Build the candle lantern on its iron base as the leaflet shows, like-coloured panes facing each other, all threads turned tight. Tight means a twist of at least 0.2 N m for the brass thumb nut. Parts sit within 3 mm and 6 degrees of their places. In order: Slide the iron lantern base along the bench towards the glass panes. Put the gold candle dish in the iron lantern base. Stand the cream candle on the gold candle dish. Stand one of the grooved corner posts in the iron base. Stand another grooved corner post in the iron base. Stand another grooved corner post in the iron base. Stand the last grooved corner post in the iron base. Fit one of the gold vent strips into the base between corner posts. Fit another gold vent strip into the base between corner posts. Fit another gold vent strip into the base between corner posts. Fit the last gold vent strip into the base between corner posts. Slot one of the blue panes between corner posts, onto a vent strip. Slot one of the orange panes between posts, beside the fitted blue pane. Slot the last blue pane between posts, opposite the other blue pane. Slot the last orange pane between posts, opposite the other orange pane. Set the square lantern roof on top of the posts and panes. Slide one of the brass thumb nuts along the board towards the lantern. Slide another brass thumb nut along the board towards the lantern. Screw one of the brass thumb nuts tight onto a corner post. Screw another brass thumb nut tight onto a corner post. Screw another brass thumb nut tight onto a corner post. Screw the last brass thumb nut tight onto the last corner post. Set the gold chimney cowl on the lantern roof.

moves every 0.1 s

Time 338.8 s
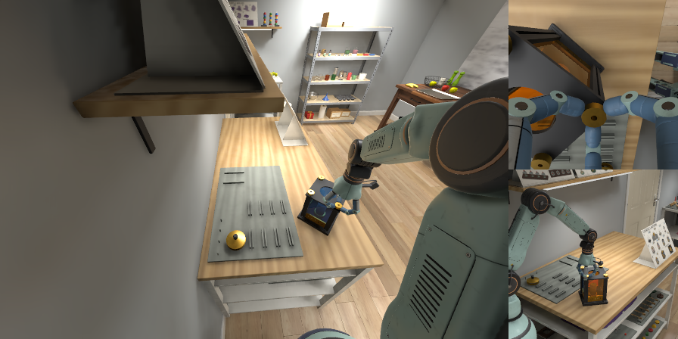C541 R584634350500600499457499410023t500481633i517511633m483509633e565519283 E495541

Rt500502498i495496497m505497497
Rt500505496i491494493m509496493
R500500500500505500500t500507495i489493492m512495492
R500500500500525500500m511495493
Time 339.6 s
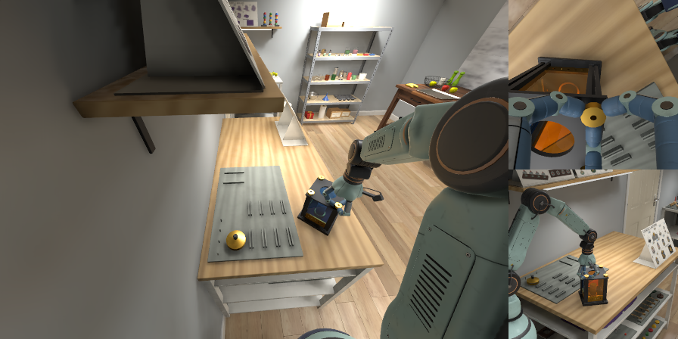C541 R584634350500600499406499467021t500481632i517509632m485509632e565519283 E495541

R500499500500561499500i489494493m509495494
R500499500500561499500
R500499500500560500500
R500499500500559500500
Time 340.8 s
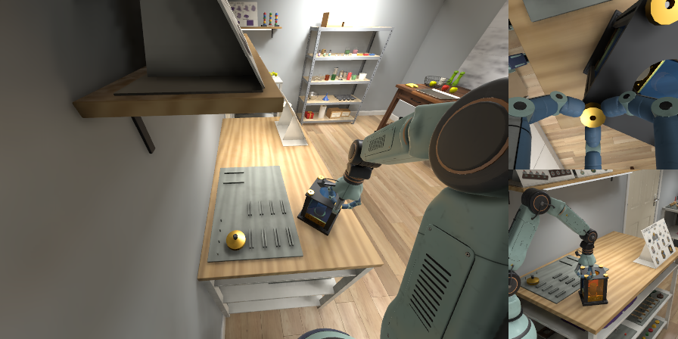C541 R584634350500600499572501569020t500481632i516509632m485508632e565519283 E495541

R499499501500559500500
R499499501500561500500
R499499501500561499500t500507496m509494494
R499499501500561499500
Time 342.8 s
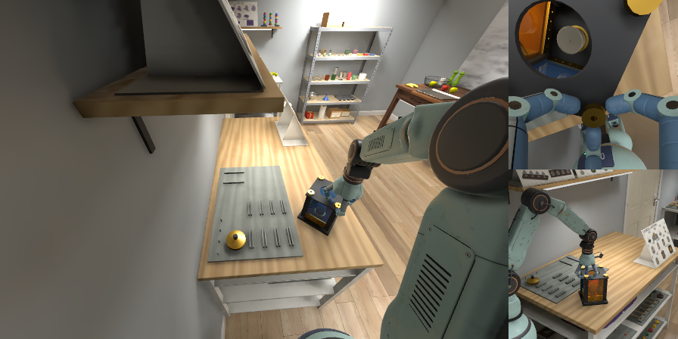C541 R584634350500600499573499431032t500476633i521512633m479512633e565519283 E495541

R500500500500440501500
R500501500500440500500
R500501499500440500500
R500500500500440501500
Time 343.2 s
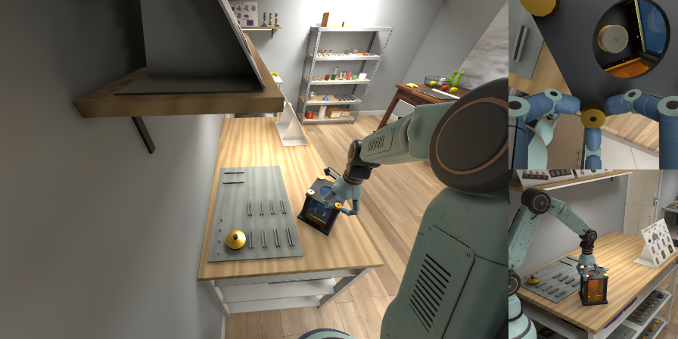C541 R584634350500600499599500515032t500476633i521512633m479512633e565519283 E495541

R500499500500440501500
R500500500500441500500
R500500500500441500500
R500500500500439500500
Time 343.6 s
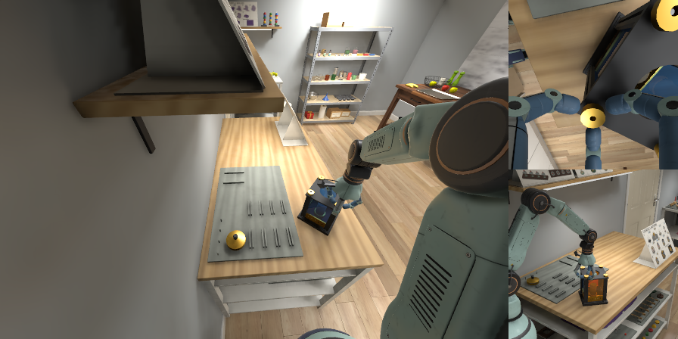C541 R584634350500600499550501587032t500476633i521512633m479512633e565519283 E495541

R500500500500440500500
R500500500500440500500
R500500500500441500500
R500500500500441500500
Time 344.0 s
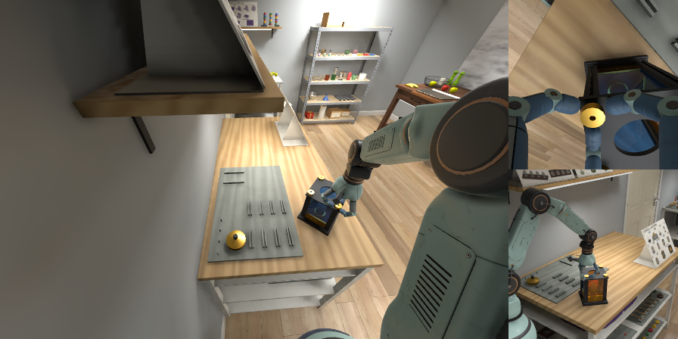C541 R584634350500600500463500593032t500476633i521512633m479512633e565519283 E495541

R500500500500440500500
R500500500499441500500
R500500500499440500500
R500500501500440501500
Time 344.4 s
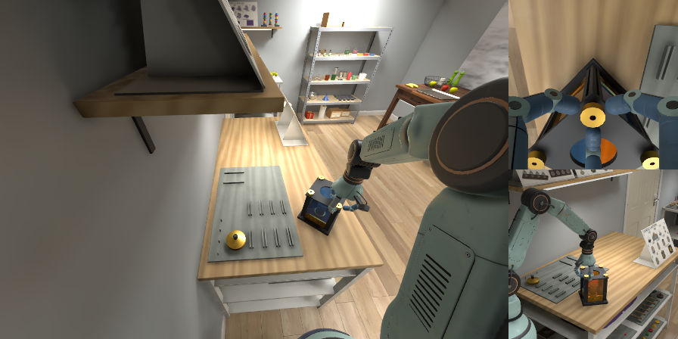C541 R584634350500600499404500529032t500476633i521512633m479512633e565519283 E495541

R500500500500440501500
R500500500500440500500
R500500500500440500500t500506500i495498500m504497500
R500500500500440500500
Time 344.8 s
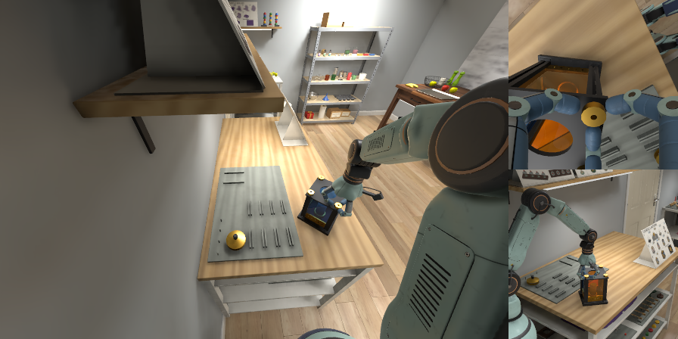C541 R584634350500600499412499453032t500476633i521512633m479512633e565519283 E495541

R500500500500445500500i495498500m504497500
R500500500500465500500t500504500i500499500m505498500
R500500500500487501500t500498500m502499500
Rt500502498i495496497m504498497
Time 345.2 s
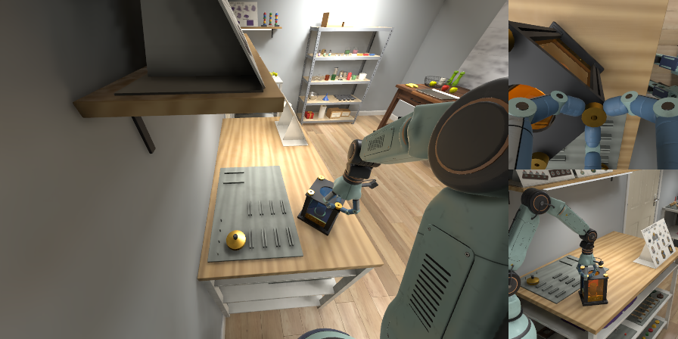C541 R584634350500600499458499409023t500481634i518511633m483509633e566519283 E495541

R500500500500500500500t500504496i491494494m507496494
R500500500500504499500t500506496
R500500500500525500500t500505497m507497496
R500499500500548500500
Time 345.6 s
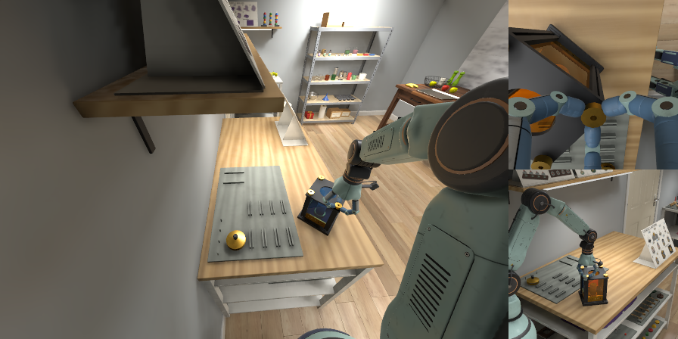C541 R584634350500600499445499417021t500481632i517509632m484508632e566519283 E495541

R500499500500558500500i491496495
R500499500500559499500t500505497i490496494m508496495
R500499500500559499500t500506496i489496493m509495494
R500499500500560500500t500507496i489495493
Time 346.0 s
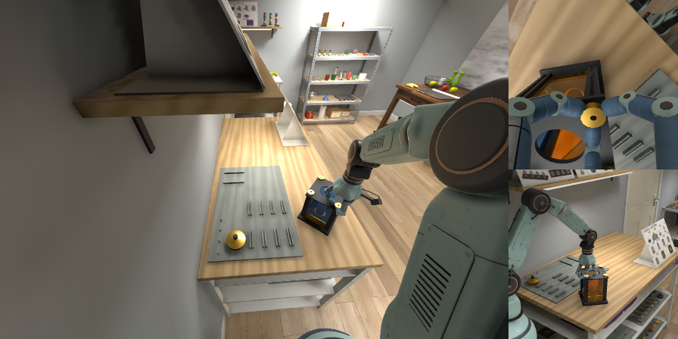C541 R584634350500600499401500489021t500481632i516509632m484508632e565519283 E495541

R500499500500560500500
R500499500500560500500
R500499500500560499500
R500499500500559499500
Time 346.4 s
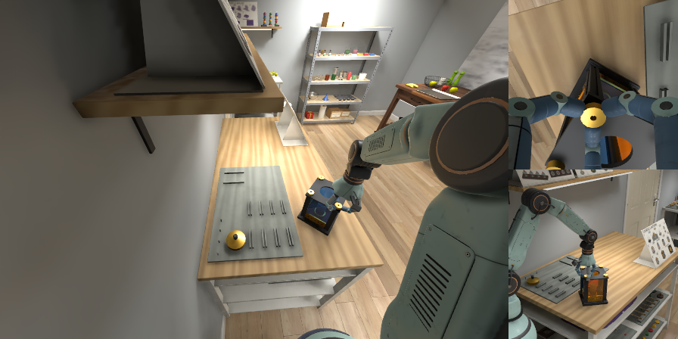C541 R584634350500600499430501571020t500482632i516509632m484508632e565519283 E495541

R499499500500561500500
R499499500500561500500
R499499500500559500500
R499499500500560500500
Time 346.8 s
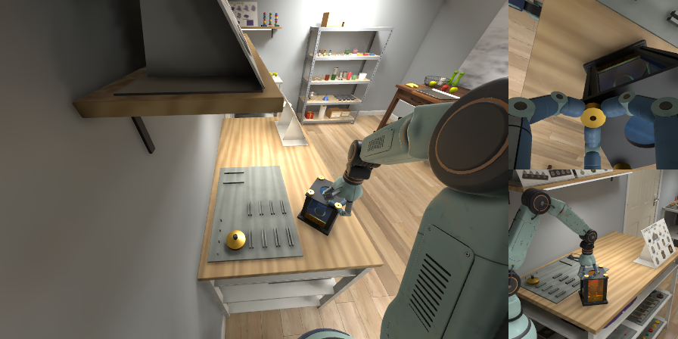C541 R584634350500600499513501599020t500482632i516509632m484508632e565519283 E495541

R499499500500560500500
R500499501500560499500
R500499501500560499500
R499499501500560500500
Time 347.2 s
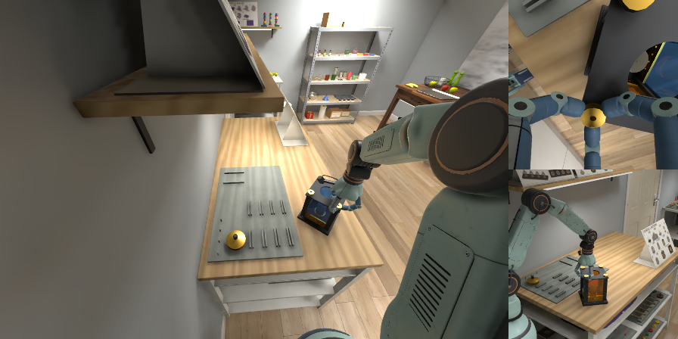C541 R584634350500600499586501552020t500482632i516509632m484508632e566519284 E495541

R499499501500560500500i489496494m510495494
R500499501500561499500
R500499501500560499500
R500499500500559500500
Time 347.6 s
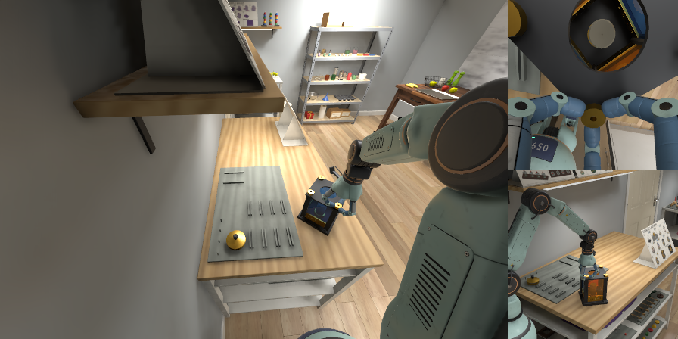C541 R584634350500600499594500466020t500482632i515510632m483508632e566519284 E495541

R500499500500561500500
R500499500500559499500t500504497i492496495m508496495
R500499500500560499500t500501499i497499498m503498498
R500499500500556499500t500499500i501501500m499500500
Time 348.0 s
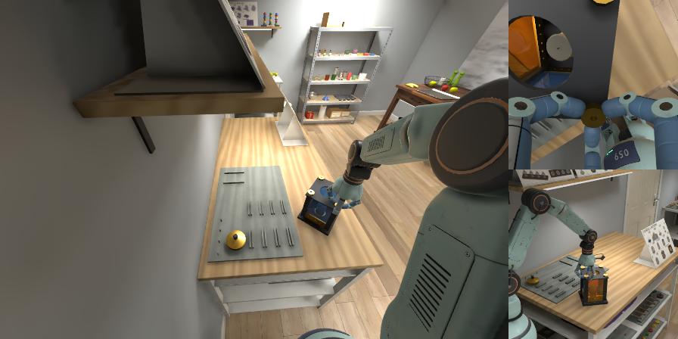C541 R584634350500600499532499405021t500482632i516510633m483508632e566519283 E495541

R500499501500536500500t500497500i502502500m497502500
R500499501500512500500t500496500i503502500m496502500
hold
Ri502501500m498501500
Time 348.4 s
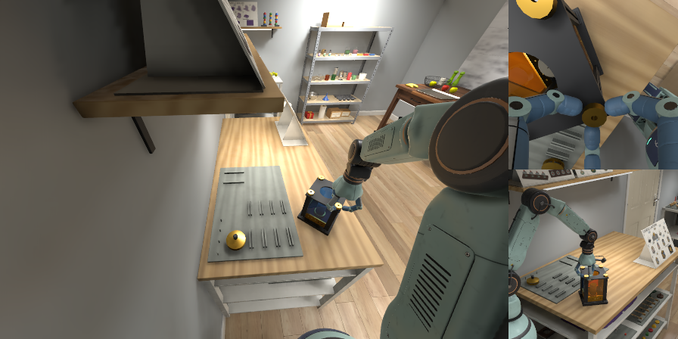C541 R584634350500600499500499400029t500478632i519512633m480510632e566519283 E495541

R500500499500496500500t500499500m499501500
R500500499500475500500t500499500i501500500m500501500
R500500500500453500500m500501500
R500500500500442500500m500501500
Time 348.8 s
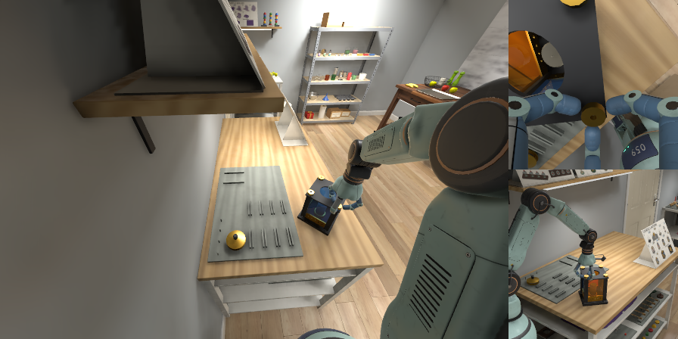C541 R584634350500600499535499406031t500477632i520512633m479511633e565519283 E495541

R500500500500439501500i501500500
R500500500500439501500
R500501500500441500500
R500501500500441500500
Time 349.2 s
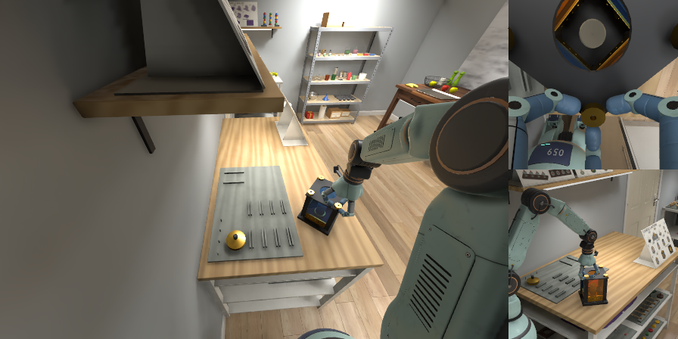C541 R584634350500600499595500470032t500476632i521512633m479512633e565519283 E495541

R500500500500440501500
R500500500500441501500
R500500500500440500500
R500500500500440500500
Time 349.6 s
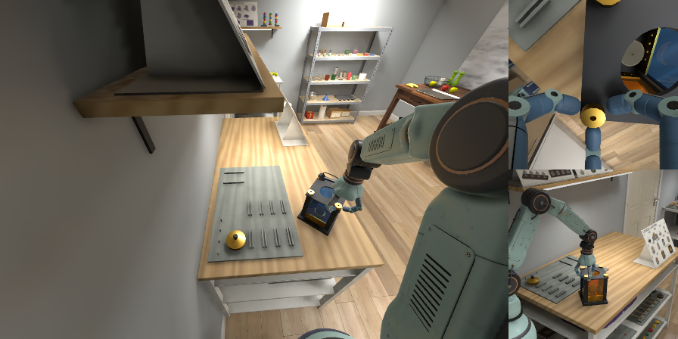C541 R584634350500600499583501556032t500476632i521512633m479512633e565519283 E495541

R500500500500440500500
R500500500500440500500
R500500500500440501500
R500500500500439501500
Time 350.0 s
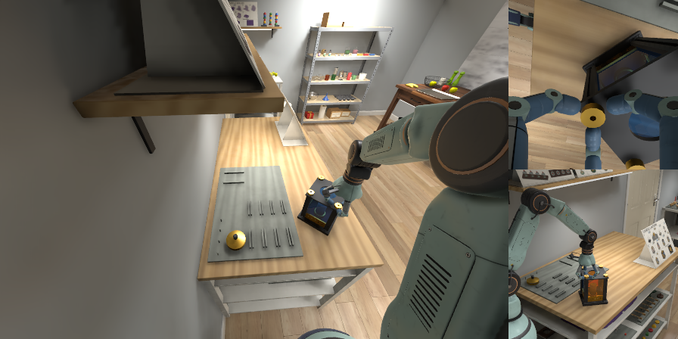C541 R584634350500600499508501600032t500476632i521512633m479512633e566519283 E495541

R500500501500440500500
R500500500500440500500
R500500500500440500500
R500500500500441500500
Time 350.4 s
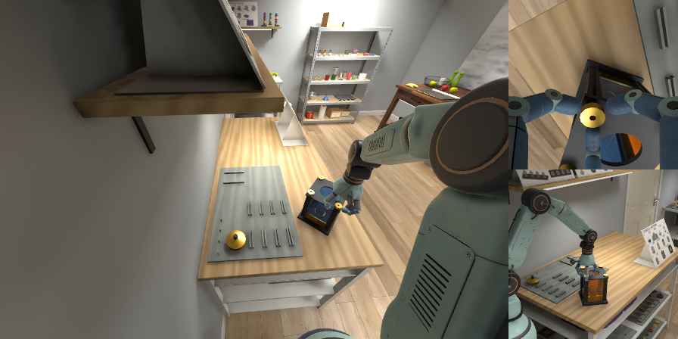C541 R584634350500600499427500568032t500476632i521512633m479512633e566519283 E495541

R500500500500440500500
R500500500500439500500
R500500500500440500500
R500500500500441500500
